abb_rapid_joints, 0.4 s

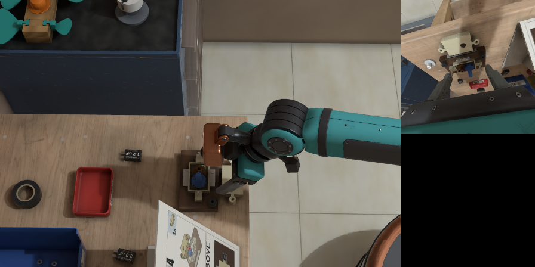R joints 17 -6 108 10 49 -19, 677 -165 92, 50 -3 -87, 6 100 0, 77. Camera 719 407 1363, 0 -46 -89, -100 3 -2
MoveAbsJ [17.5,-6.2,108.1,9.5,49.1,-18.5], vmax, fine, tool0;
g_MoveTo 77.2;

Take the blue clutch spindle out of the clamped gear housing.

MoveAbsJ [16.7,-3.6,106.2,9.0,48.2,-17.6], vmax, fine, tool0;
g_MoveTo 22.6;
